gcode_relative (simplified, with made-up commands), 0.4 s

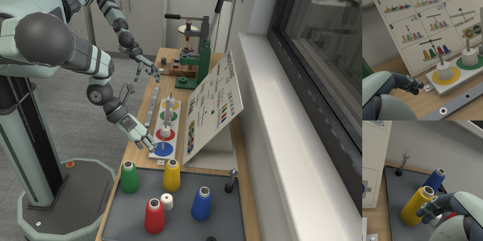R 453 -226 882, 26 24 -94, 73 -69 3, 50, tips 12 8 104, 20 70 105, 6 70 106, -8 34 55. L 381 223 840, 6 -50 -86, -100 1 -7, 81, tips 13 11 103, 20 -89 104, 5 -89 105, -8 -34 56. Base. Camera 558 -787 1430, -1 78 -62, 100 6 7

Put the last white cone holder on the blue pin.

T1 G91 G1 X40.8 Y-86.0 Z-18.3 A-5.9 B4.2 C-14.6 S50.1
T2 G91 G1 X0.0 Y0.3 Z-0.1
